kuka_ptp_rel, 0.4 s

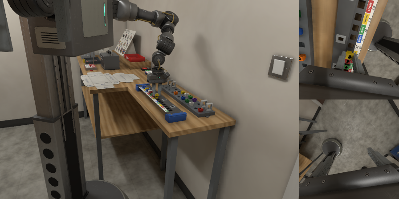R joints 4 131 -8 114 -68 36 116, 328 -560 447, 0 0 -100, 0 -100 0, 110. L joints 80 44 -123 126 -60 -28 -69, 341 296 63, 0 0 -100, -82 -58 0, 22. Torso joints 916. Base. Camera 558 -823 479, -21 91 -37, 97 24 3

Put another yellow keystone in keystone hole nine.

R: PTP_REL {A1 0.01, A2 0.03, A3 0.06, A4 0.09, A5 0.00, A6 0.00, A7 0.11}
L: PTP_REL {A1 -0.65, A2 0.10, A3 0.00, A4 -0.66, A5 0.53, A6 -0.28, A7 -0.86}
L: GRIP(12.2)
